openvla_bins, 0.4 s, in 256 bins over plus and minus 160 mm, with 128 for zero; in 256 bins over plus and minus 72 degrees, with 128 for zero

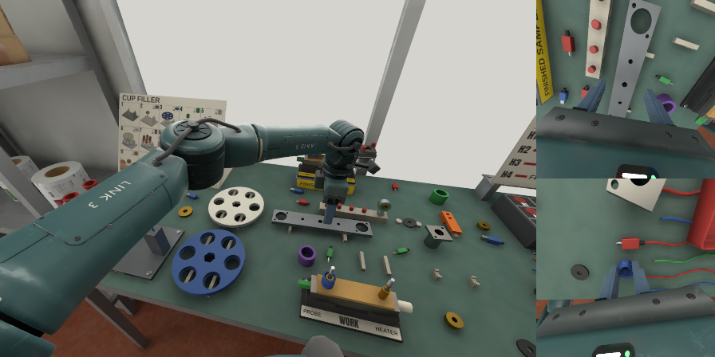R 561 297 365, 0 79 61, 100 1 -2, 23. L 159 82 568, 0 80 60, -18 59 -79, 67. Base. Camera 481, 0 -80 -60

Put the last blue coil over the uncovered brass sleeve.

119 86 99 128 125 126 1 128 128 128 128 128 128 156 128 128 128
